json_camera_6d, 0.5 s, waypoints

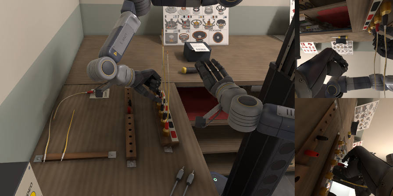R 41 -4 775, 75 63 21, 23 -54 81, 7, tips 15 31 124, 15 63 126, 6 43 74, -10 40 66, -22 39 59. L 164 -103 695, -44 -82 37, -37 -21 -91, 0, tips 15 -41 123, 22 -51 126, 4 -50 125, -12 -51 122, -27 -53 109. Base. Camera 493, 3 -83 -56
{"right": {"position": [0.041, -0.004, 0.775], "rotation": [-0.622, 0.559, 0.548, 0.231, -0.537, 0.811], "gripper": 0.007, "thumb": [0.015, 0.031, 0.124], "index": [0.015, 0.063, 0.126], "middle": [0.006, 0.043, 0.074], "ring": [-0.010, 0.040, 0.066], "little": [-0.022, 0.039, 0.059]}, "left": {"position": [0.164, -0.103, 0.695], "rotation": [-0.818, 0.535, 0.211, -0.369, -0.206, -0.906], "gripper": 0.000, "thumb": [0.015, -0.041, 0.123], "index": [0.022, -0.051, 0.126], "middle": [0.004, -0.050, 0.125], "ring": [-0.012, -0.051, 0.122], "little": [-0.027, -0.053, 0.109]}, "base": [0.000, 0.000, 0.000]}

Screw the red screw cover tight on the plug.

{"right": {"position": [0.042, -0.002, 0.775], "rotation": [-0.609, 0.532, 0.588, 0.320, -0.514, 0.796], "gripper": 0.000, "thumb": [0.015, 0.038, 0.123], "index": [0.016, 0.053, 0.124], "middle": [0.006, 0.043, 0.073], "ring": [-0.010, 0.040, 0.065], "little": [-0.021, 0.039, 0.058]}, "left": {"position": [0.164, -0.102, 0.695], "rotation": [-0.818, 0.535, 0.212, -0.369, -0.205, -0.906], "gripper": 0.000, "thumb": [0.015, -0.044, 0.123], "index": [0.021, -0.048, 0.125], "middle": [0.005, -0.049, 0.124], "ring": [-0.012, -0.051, 0.122], "little": [-0.027, -0.053, 0.109]}, "base": [0.000, 0.000, 0.000]}
